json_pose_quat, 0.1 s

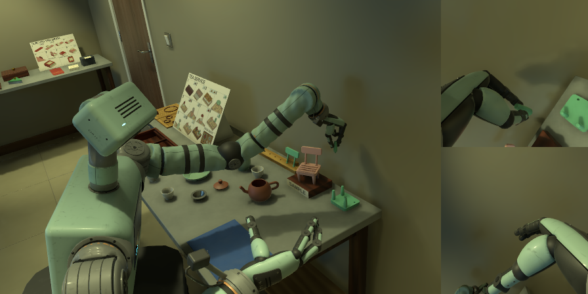R 425 -303 412, 30 94 17, 95 -30 -4, 81, tips 13 -10 103, 18 89 104, 3 90 105. L 737 302 202, -1 0 -100, -98 -18 0, 2, tips 13 -26 104, 14 -45 106, 5 -37 56. Base. Camera 334 -787 802, 3 89 -45, 99 -10 -14
{"right": {"position": [0.425, -0.303, 0.412], "rotation": [0.463, -0.528, -0.367, -0.610], "gripper": 0.081, "thumb": [0.013, -0.010, 0.103], "index": [0.018, 0.089, 0.104], "middle": [0.003, 0.090, 0.105]}, "left": {"position": [0.737, 0.302, 0.202], "rotation": [0.000, -0.769, 0.639, 0.004], "gripper": 0.002, "thumb": [0.013, -0.026, 0.104], "index": [0.014, -0.045, 0.106], "middle": [0.005, -0.037, 0.056]}, "base": [0.000, 0.000, 0.000]}

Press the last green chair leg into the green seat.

{"left": {"position": [0.751, 0.270, 0.167], "rotation": [0.000, -0.765, 0.644, -0.001], "gripper": 0.000, "thumb": [0.014, -0.033, 0.103], "index": [0.015, -0.038, 0.104], "middle": [0.005, -0.037, 0.055]}}
